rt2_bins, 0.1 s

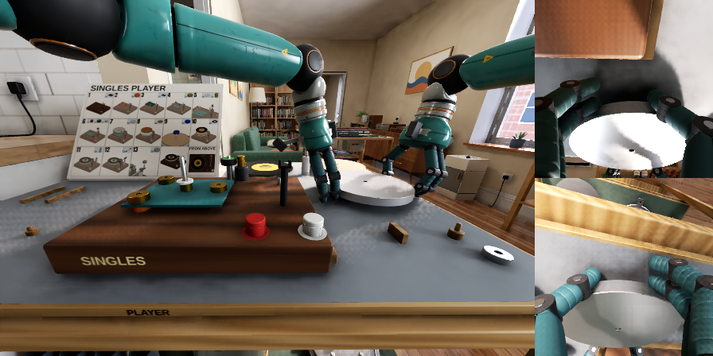R 579 -311 32, -8 25 -96, -96 -29 0, 50, tips 0 -34 146, 12 33 146, -12 34 147. L 551 -123 33, -1 -26 -97, 100 -3 -1, 49, tips 0 34 145, 12 -33 147, -12 -33 147. Base. Head 0 19. Camera 192 0 179, 95 0 -32, 0 -100 0

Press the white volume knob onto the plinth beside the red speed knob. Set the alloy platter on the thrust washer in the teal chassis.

0 128 130 128 128 128 128 154 128 128 128 128 128 128 128 128 128 128 126 128 128 128 128 154 128 128 128 128 128 128 128 128 128 128 128 128 128 128
